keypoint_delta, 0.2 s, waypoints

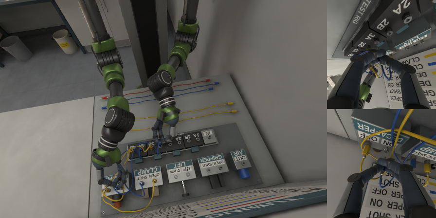R -201 594 30, 12 71 -69, 86 26 43, 0, tips 0 -3 142, 12 0 143, -12 14 147. L -37 605 188, -24 72 -65, 77 -27 -58, 0, tips 0 4 142, 12 1 143, -12 -13 147. Base. Camera 707, -4 87 48, 100 5 0

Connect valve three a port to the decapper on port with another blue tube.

R500517499498501502499501501t500512494i500495497m500481492 L501517500500499500500499500t500489494i500506496m500516493 B501500500
